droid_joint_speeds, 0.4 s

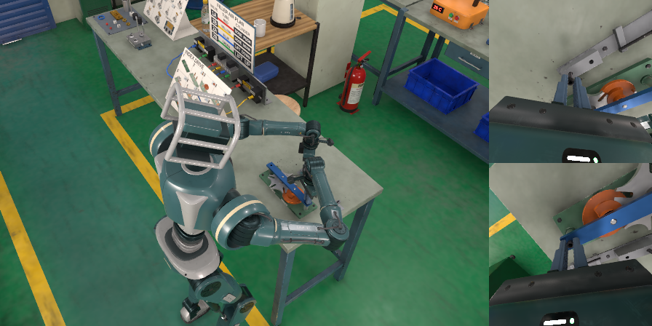R joints 69 31 -78 97 -107 93 -101, 459 -109 81, 0 0 -100, 26 97 0, 12. L joints 71 3 -67 49 -119 93 -4, 584 42 78, 0 0 -100, -71 -71 0, 12. Torso joints 449. Base. Camera -381 -817 1467, 40 54 -74, 82 -58 1

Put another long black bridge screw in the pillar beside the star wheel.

[0.00, 0.00, 0.00, 0.00, 0.00, 0.00, 0.00, 1.00, 0.15, 0.09, 0.08, 0.23, 0.11, 0.26, 0.17, 1.00, 0.000, 0.000, 0.000, 0.000]
